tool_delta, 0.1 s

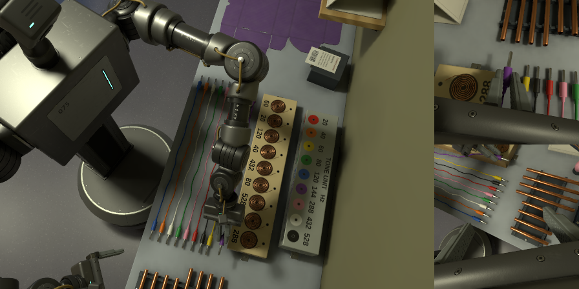R -232 929 4, 63 74 23, 35 0 -94, 110. L 20 1058 111, -4 73 -68, -95 19 26, 12. Base. Camera 1138, 0 93 36, 100 0 0

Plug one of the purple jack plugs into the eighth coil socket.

R500501500 L507484482517498522488 B500500500
